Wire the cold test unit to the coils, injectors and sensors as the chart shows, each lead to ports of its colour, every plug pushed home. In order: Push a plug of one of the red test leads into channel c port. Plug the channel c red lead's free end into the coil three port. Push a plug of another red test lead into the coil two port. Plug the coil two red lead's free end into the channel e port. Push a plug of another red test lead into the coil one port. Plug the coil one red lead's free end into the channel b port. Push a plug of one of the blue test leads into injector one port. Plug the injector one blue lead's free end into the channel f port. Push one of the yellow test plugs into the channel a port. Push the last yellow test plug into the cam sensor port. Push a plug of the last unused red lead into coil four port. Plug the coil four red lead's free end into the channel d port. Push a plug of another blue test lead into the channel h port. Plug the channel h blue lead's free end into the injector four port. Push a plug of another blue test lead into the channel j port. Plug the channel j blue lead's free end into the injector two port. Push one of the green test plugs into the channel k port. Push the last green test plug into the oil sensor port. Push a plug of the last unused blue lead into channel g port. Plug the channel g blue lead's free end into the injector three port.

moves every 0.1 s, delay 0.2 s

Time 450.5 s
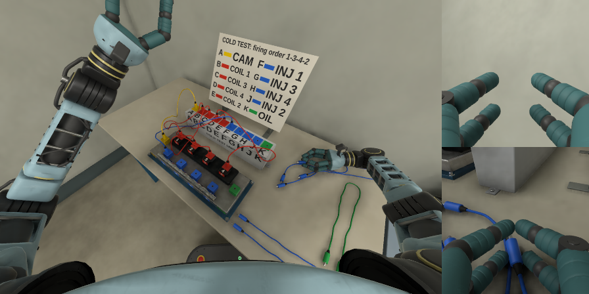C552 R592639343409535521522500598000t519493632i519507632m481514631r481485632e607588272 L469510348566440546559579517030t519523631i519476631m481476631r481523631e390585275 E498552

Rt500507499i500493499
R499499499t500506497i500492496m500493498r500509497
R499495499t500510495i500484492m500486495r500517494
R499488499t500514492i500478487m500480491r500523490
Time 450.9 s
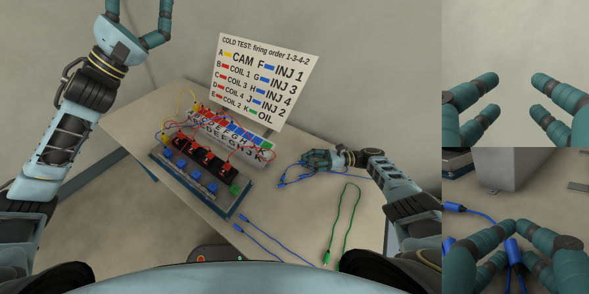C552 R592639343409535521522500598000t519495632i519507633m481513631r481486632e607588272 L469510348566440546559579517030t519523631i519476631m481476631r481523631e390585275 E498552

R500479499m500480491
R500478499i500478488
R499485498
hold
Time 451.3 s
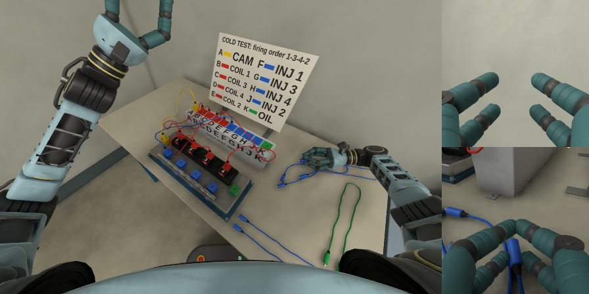C552 R592634343409536521522500597000t519496632i519506632m481512631r481488632e610586268 L469510348566440546559579517030t519523631i519476631m481476631r481523631e390585275 E498552

R499497499
hold
hold
hold
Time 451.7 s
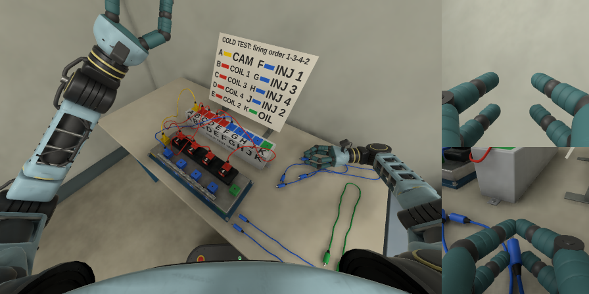C552 R592632343409535521522500598000t519496632i519506632m481512631r481488632e611585267 L469510348566440546559579517030t519523631i519476631m481476631r481523631e390585275 E498552

hold
R496493500502500498500
R493486501504500496500
R487480501507499492500
R481477501509498488500
R475477502512496485500e518476482
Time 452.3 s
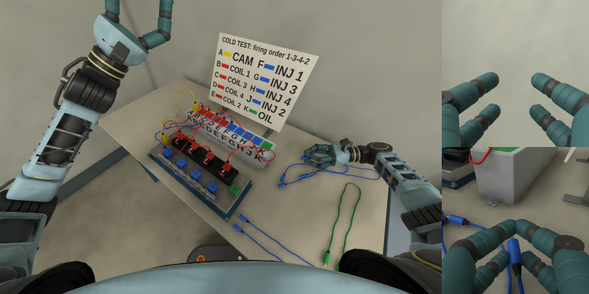C552 R591630343410538522522497597000t519496632i519506632m481512631r481488632e613583263 L469510348566440546559579517030t519523631i519476631m481476631r481523631e390585275 E498552

R471478503513496483500
R469478504514495482500
R469479503514494482500
R470479504513493482500
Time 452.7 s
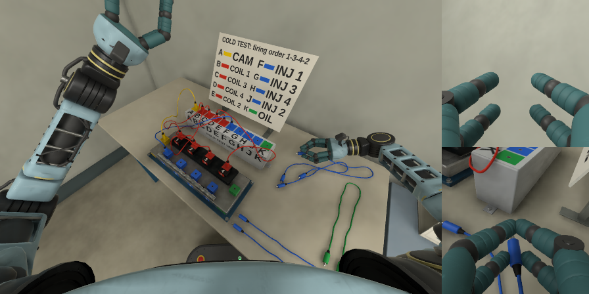C552 R582622345418552524515479597000t519496632i519506632m481512631r481488632e619575258 L469510348566440546559579517030t519523631i519476631m481476631r481523631e390585275 E498552

R470479504513493482500
R471479505512492481500
R471479504512492481500
R471480504511491481500
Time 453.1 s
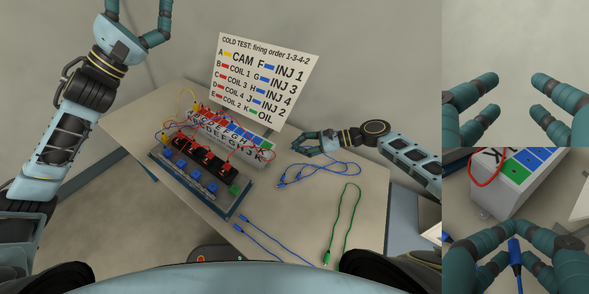C552 R572616347429565526501463593000t519496632i519506632m481512631r481488631e621569257 L469510348566440546559578517030t519523631i519476631m481476631r481523631e390585275 E498552

R471481505511491481500
R471484505510490481500
R471486505509490481500
R471489505508489480500
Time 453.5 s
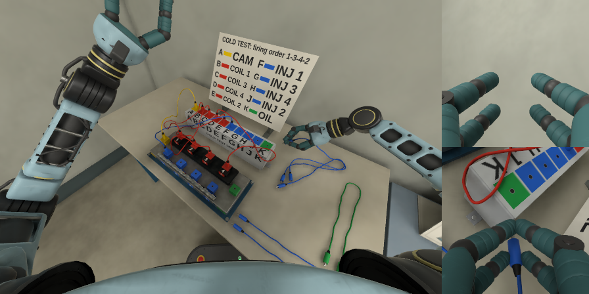C552 R564611349440575528484455588000t519496632i519506632m481512631r481488632e620569261 L469510348566440546559578517030t519523631i519476631m481476631r481523631e390585275 E498552

R472490505508489480500
R472491505507488480500
R472492505507488480500
R472492506506488480500
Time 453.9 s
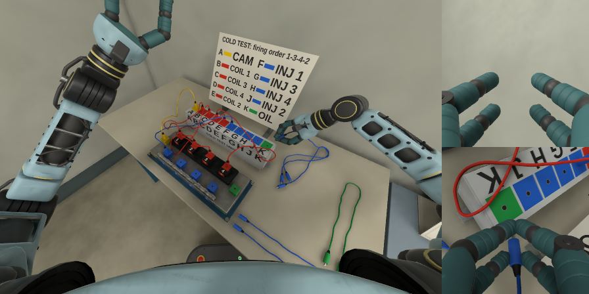C552 R555607351455585529462453580000t519496632i519506632m481512631r481488631e615573270 L469510348566440546559578517030t519523631i519476631m481476631r481523631e390585275 E498552

R473493506505488480500
R473492505504487481500
R473493505503487481500
R474492505502486481500
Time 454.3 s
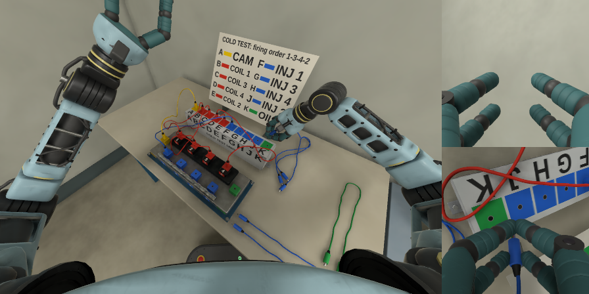C552 R545605353474592529438461569000t519496632i519506632m481512631r481488631e607575282 L469510348566440546559578517030t519523631i519476631m481476631r481523631e390585275 E498552

R474493506502486480500
R474493506501486480500
R474493506500487480500
R475493505500487481500
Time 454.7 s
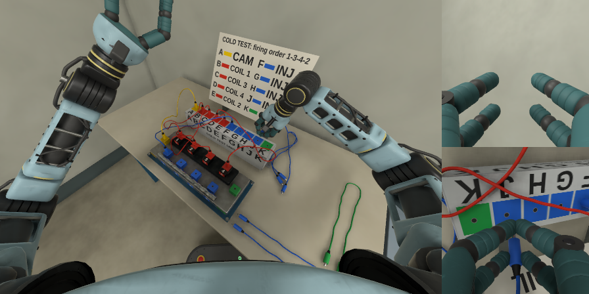C552 R538603355488595528423474558000t519496632i519506632m481512631r481488631e597574293 L469510348566440546560578517030t519523631i519476631m481476631r481523631e390585275 E498552

R477494505499488482500
R481496504499489485500
R486498503499492489500
R492499501499495493500
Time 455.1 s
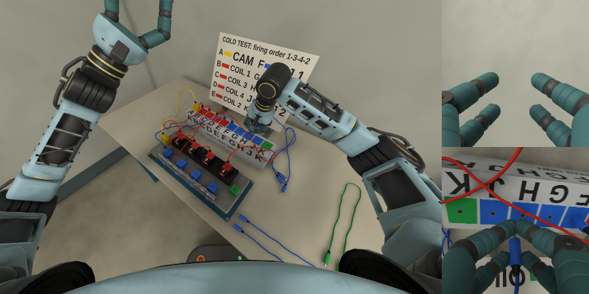C552 R530601358505596526411493545000t519496632i519506632m481512631r481488631e585570301 L469510348566440546560578517030t519523631i519476631m481476631r481523631e391585275 E498552

R496500499
R499500499500499499500
hold
hold
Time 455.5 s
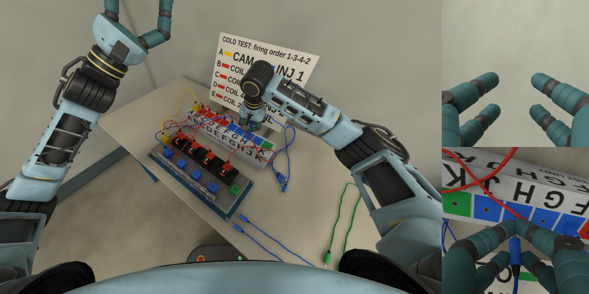C552 R527601358512596525408501540000t519496632i519506632m481512631r481488631e582569303 L469510348566440546560578517030t519523631i519476631m481476631r481523631e391585275 E498552

hold
hold
R501500499
R502500499
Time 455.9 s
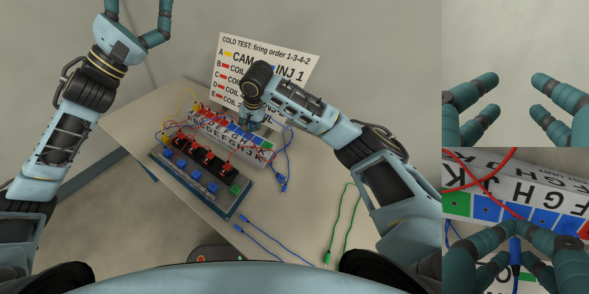C552 R527601358512596525408500540000t519496632i519506632m481512631r481488631e582569303 L469510348566440546559578517030t519523631i519476631m481476631r481523631e391585275 E498552

hold
R501500499
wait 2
R502503499504502500500
R503507500508504499500
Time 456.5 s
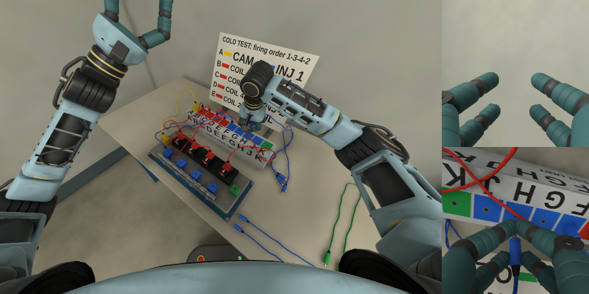C552 R527602359511596525408500540000t519496632i519506632m481512631r481488631e582569303 L469510348566440546559578517030t519523631i519476631m481476631r481523631e391585275 E498552

R504510500510505499500
R504512500511506499500
R503517499
R501522499
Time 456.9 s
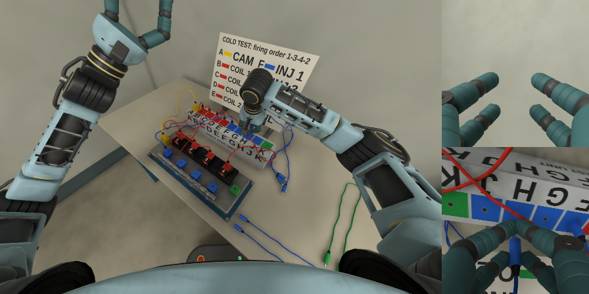C552 R528605359514593534411497545000t519496632i519506632m481512631r481488631e584571302 L469510348566440546559578517030t519523631i519476631m481476631r481523631e391585275 E498552

R501521499
R500516499
R498510498
R496504497
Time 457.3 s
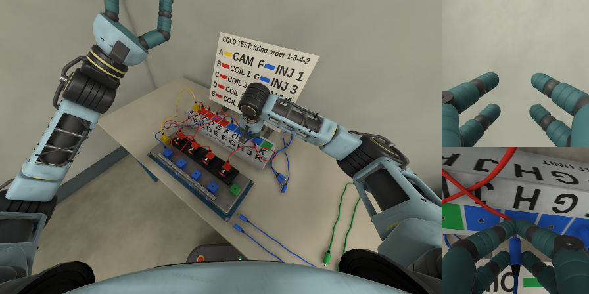C552 R528611359515592537411496546000t519496632i519506632m481512631r481488631e585574300 L469510348566440546559578517030t519523631i519476631m481476631r481523631e391585275 E498552

R496501497
hold
hold
R500499499
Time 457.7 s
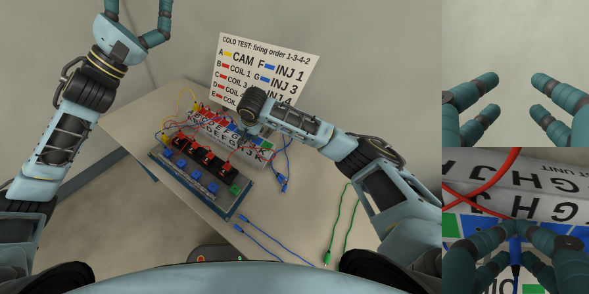C552 R527613359515592537411496546000t519496632i519506632m481512631r481488631e584575300 L469510348566440546559578517030t519523631i519476631m481476631r481523631e391585275 E498552

hold
hold
R500500499
R500502499e499497501
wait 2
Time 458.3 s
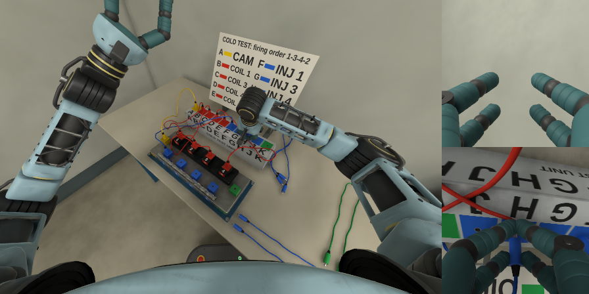C552 R527613359515592537411496546000t519496632i519506632m481512631r481488631e584575300 L469510348566440546559578517030t519523631i519476631m481476631r481523631e391585275 E498552

hold
hold
R500499498494502503500
R499499497489504506500
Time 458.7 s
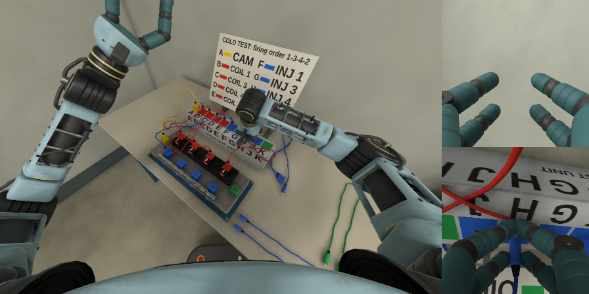C552 R527614359515592537411496546000t519496632i519506632m481512631r481488631e584575300 L469510348566440546559578517030t519523631i519476631m481476631r481523631e391585274 E498552

R498499497489504506500
R499499497
hold
hold
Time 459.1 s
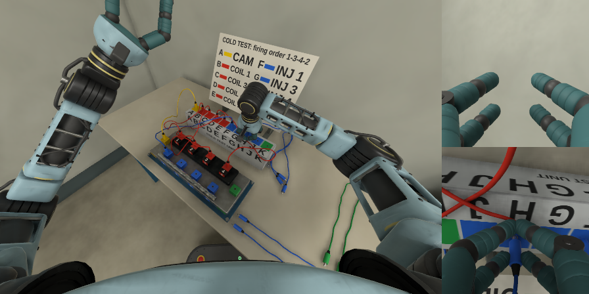C552 R526613358511596526414496550000t519496632i519506632m481512631r481488631e583574301 L469510348566440546559578517030t519523631i519476631m481476631r481523631e391585274 E498552

R500500498
hold
Rt500514493i500477488m500480491r500522490
Rt500522486i500466476m500468481r500533480
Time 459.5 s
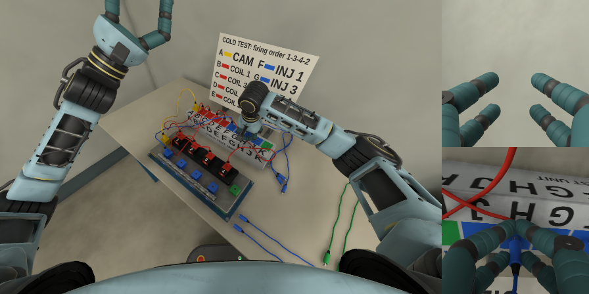C552 R526613358511596526414496550000t519496632i519506632m481512631r481488631e583574301 L469510348566440546559578517030t519523631i519476631m481476631r481523631e391585274 E498552

Rt500530478i500457462m500458468r500543467
Rr500543466
R500501499i500457461
hold
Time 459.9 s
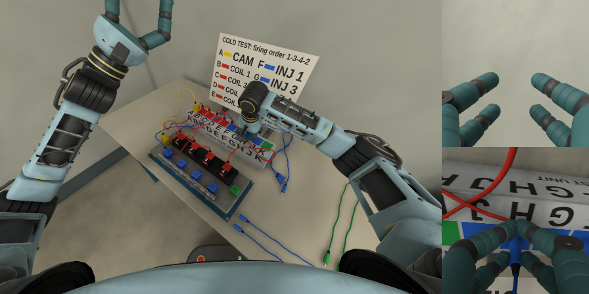C552 R526613358511596526414496550000t519497631i519506632m481511631r481489631e583575301 L469510348566440546559578517030t519523631i519476631m481476631r481523631e391585274 E498552

R500502499
R500505499
R500508499
R500510499
R500512499
R500512499
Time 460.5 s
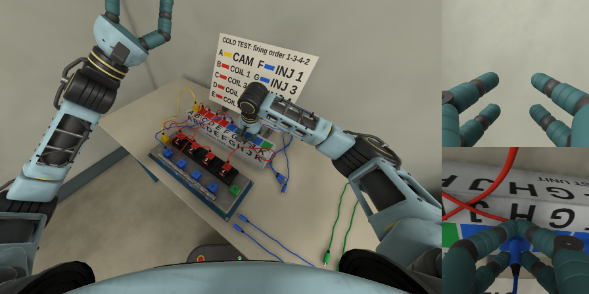C552 R526615358511596526414496550000t519497631i519506632m481511631r481489631e583575301 L469510348566440546559578517030t519523631i519476631m481476631r481523631e391585275 E498552

hold
hold
hold
R501502499
R501496499
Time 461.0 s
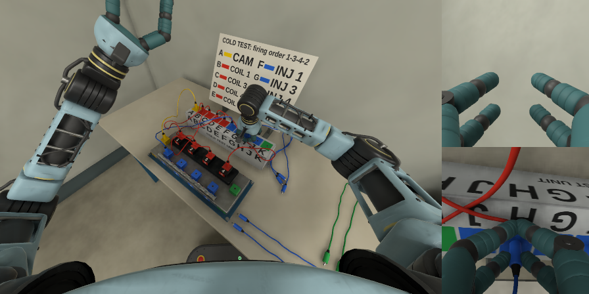C552 R526616359511596527414496550000t518497630i519506632m481511631r481489631e583576302 L469510348566440546559578517030t519523631i519476631m481476631r481523631e391586275 E498552

R500495499
hold
R500496498
hold
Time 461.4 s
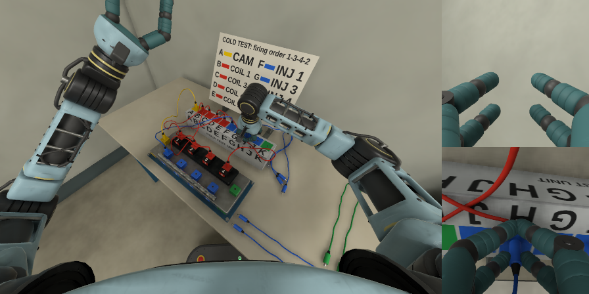C552 R526615358511596526414496550000t518497630i519506632m481511631r481489631e582575300 L469510348566440546559579517030t519523631i519476631m481476631r481523631e391585274 E498552

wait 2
Rt500525483i500460467m500462472r500539471
Rt500508493i500479485m500479488r500522487
Rt500488500i500506497m500502499r500498498
Rt500481501i500517499m500511500r500489500
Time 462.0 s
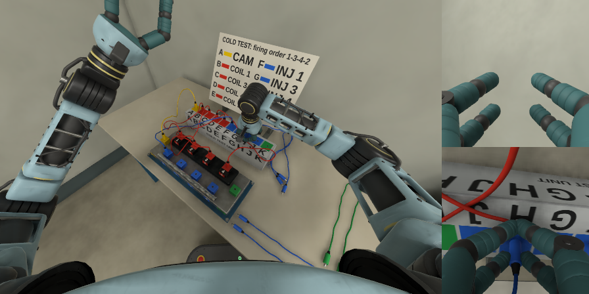C552 R526615358511596525414496550000t518496631i519506632m481512631r481488631e583575300 L469510348566440546559579517030t519523631i519476631m481476631r481523631e390585274 E498552

Rt500480501m500513500r500488500
Rt500484500r500489500
Rt500490500m500505500r500495500
Ri500503500m500501500r500499500
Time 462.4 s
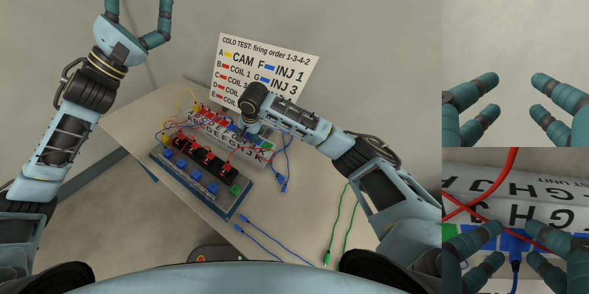C552 R526614358511596526414496550028t518476631i519520631m481523631r481477631e583575301 L469510348566440546560578517030t519523631i519476631m481476631r481523631e391585275 E498552

R500498498501500500500m500499500r500501500
R500495495502500500500t500499500
R498489490505500501500t500508498i500484495m500485496r500515496
R497482485509500501500t500522493i500467485m500469486r500531486
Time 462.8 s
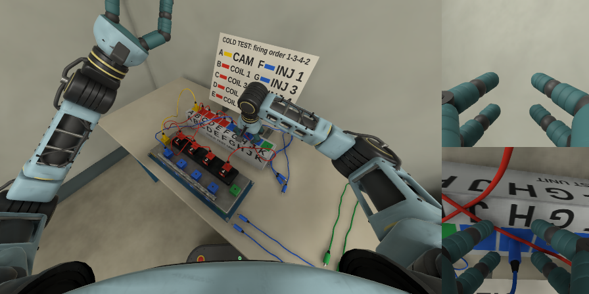C552 R526614357511596527414496550035t518472631i519523631m481524631r481476631e583575301 L469510348566440546560578517030t519523631i519476631m481476631r481523631e391585274 E498552

R496475481512500502500t500503501i500502501m500502501r500498501
R496470477515500502500t500497503i500513504
R499469476515500502500t500491504
R504471477514500502500
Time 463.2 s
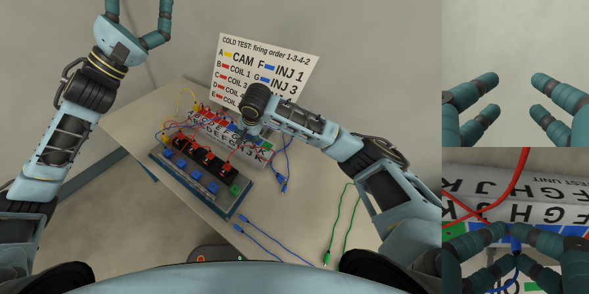C552 R525606352509592539414488549016t518480630i519513629m481515629r481485629e587574299 L469510348566440546559578517030t519523631i519476631m481476631r481523631e391585274 E498552

R508476482512502503500
R511484489508507506500
R512490494506510508500
R512493497504512510500
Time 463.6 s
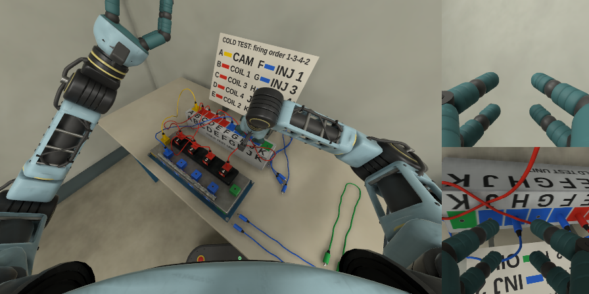C552 R526598347507585552416477548029t518477631i519522631m481523631r481477631e592573296 L469510348566440546559578517030t519523631i519476631m481476631r481523631e391585275 E498552

R515494498504513511500
R520494499503515512500
R526495500503516513500
R529497500503517514500
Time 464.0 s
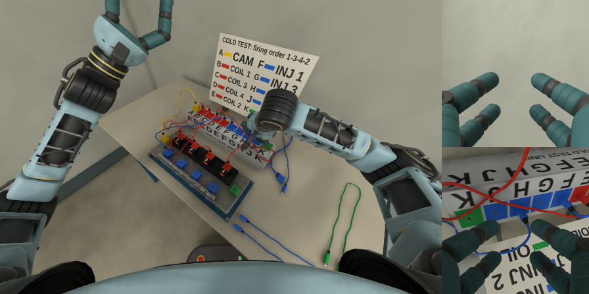C552 R532595346504583555430463561029t518477631i519523631m481523631r481477631e597574292 L469510348566440546559578517030t519523631i519476631m481476631r481523631e391585275 E498552

R530499501503517515500e527497475
R530501501503517515500
R530503501503517515500
R529504501503517515500
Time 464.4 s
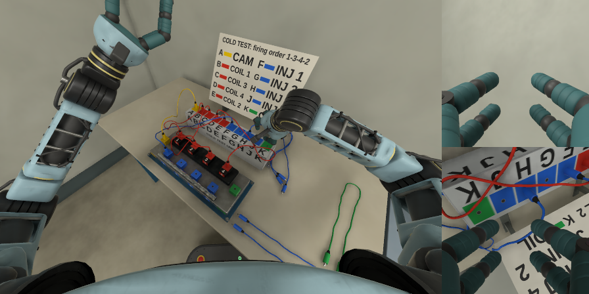C552 R541595347501582557448452570029t518477631i519523631m481523631r481477631e606574284 L469510348566440546559579517030t519523631i519476631m481476631r481523631e390585275 E498552

R529506502503516515500
R530507502503516516500
R530507502502516516500
R530507502502516516500
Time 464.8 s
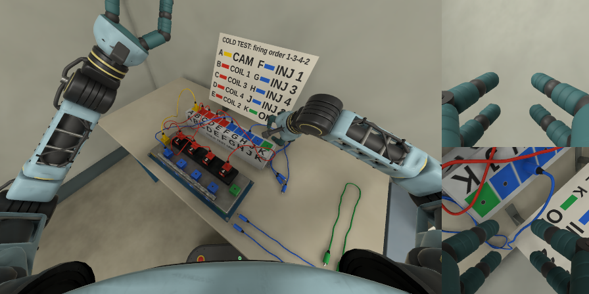C552 R551597348498580560472442576029t518477631i519523631m481523631r481477631e614572274 L469510348566440546559579517030t519523631i519476631m481476631r481523631e390585275 E498552

R530508502502516516500
R530508503502516516500
R529509503502516516500
R529509505501516516500
